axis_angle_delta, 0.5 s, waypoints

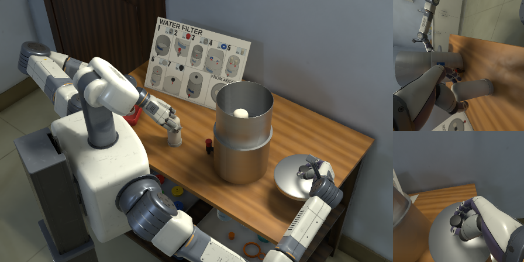R 637 -164 134, -9 76 -64, 99 12 0, 26, tips 15 26 124, 23 68 125, 6 66 125, -10 43 56, -22 41 51. L 395 295 103, 64 5 -77, -8 100 0, 56, tips 15 -11 124, 24 -82 126, 6 -82 125, -10 -42 57, -22 -41 51. Camera -209 -939 1370, 36 63 -69, 86 -51 -2

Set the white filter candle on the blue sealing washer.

right position: 0.0 0.0 0.0; gripper: 1.2; thumb: 0.3 2.3 -0.7; index: -0.1 -1.4 -0.4; middle: 0.1 -0.7 -0.2; ring: 0.0 -0.1 0.0; little: 0.0 0.0 0.0
left position: 0.5 0.0 0.8; rotation: -0.08 1.00 0.00 34.0; gripper: 6.2; thumb: 0.0 0.2 0.0; index: -0.1 -0.4 0.0; middle: 0.1 -0.4 0.0; ring: 0.0 0.2 0.9; little: 0.0 0.2 0.8
